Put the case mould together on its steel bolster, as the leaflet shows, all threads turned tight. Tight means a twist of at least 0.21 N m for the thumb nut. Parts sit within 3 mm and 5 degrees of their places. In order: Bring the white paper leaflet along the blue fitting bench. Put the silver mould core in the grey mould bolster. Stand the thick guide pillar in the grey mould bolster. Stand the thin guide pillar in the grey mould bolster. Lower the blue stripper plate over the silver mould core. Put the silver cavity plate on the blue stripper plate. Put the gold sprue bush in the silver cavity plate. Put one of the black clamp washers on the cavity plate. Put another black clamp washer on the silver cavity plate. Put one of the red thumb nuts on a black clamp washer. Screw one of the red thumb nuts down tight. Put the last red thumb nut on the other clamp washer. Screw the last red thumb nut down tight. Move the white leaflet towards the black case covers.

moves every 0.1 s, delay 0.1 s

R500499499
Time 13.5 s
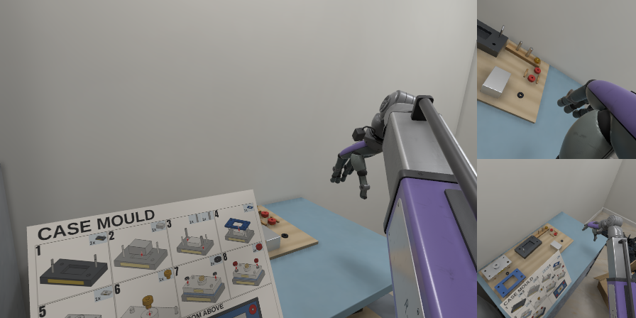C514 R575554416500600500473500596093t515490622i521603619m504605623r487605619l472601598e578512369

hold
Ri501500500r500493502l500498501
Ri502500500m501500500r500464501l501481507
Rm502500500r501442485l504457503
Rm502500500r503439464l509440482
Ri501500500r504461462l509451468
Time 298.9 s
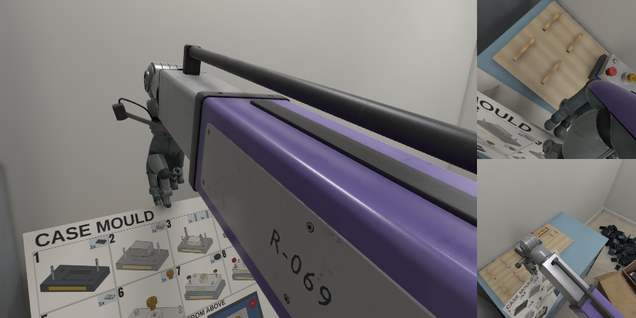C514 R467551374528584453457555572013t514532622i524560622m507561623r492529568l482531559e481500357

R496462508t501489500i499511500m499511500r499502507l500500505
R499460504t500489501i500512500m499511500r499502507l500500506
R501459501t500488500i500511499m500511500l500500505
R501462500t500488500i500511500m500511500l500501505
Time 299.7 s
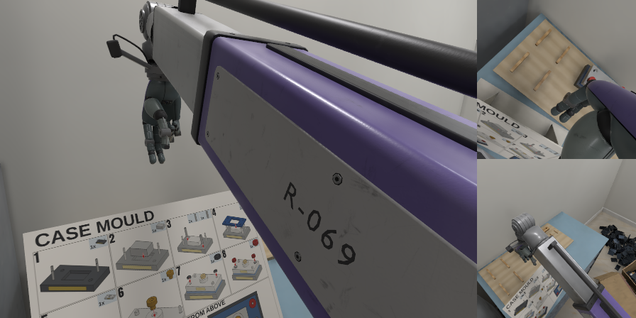C514 R465527377528584453457555572060t515510622i524585623m506585623r491532578l482532569e478478362

hold
hold
hold
hold
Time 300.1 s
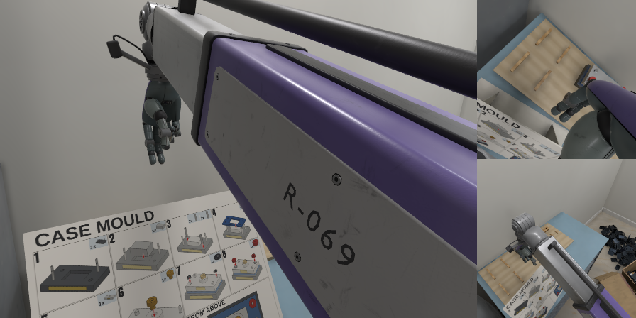C514 R465527377528584453457555572060t515510622i524585623m506585623r491532578l482532570e478479362

hold
hold
hold
hold
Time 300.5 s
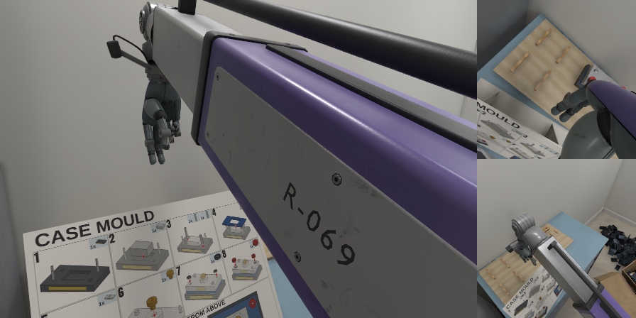C514 R465527377528584453457555572060t515510622i524585623m506585623r491532578l482532570e478479362

done
